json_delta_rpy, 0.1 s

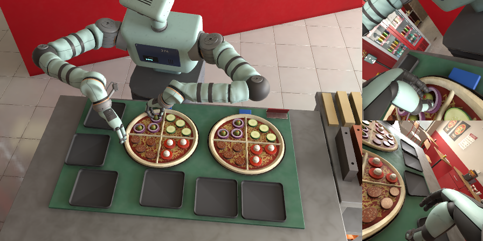R 582 -29 133, 0 0 -100, 65 76 0, 52, tips 13 7 105, 18 72 106, 4 72 105. L 383 50 41, 0 0 -100, 12 99 0, 14, tips 13 -26 105, 18 -52 106, 3 -53 106. Base. Camera 1321 387 1140, -64 -16 -75, -23 97 -1

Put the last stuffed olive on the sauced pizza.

{"left": {"position": {"x": -1.0, "y": -0.2, "z": 5.0}, "thumb": {"thumb_x": 0.0, "thumb_y": -3.0, "thumb_z": -0.1}, "index": {"index_x": 0.0, "index_y": 2.2, "index_z": -1.0}, "middle": {"middle_x": 0.0, "middle_y": 2.3, "middle_z": -1.1}}}
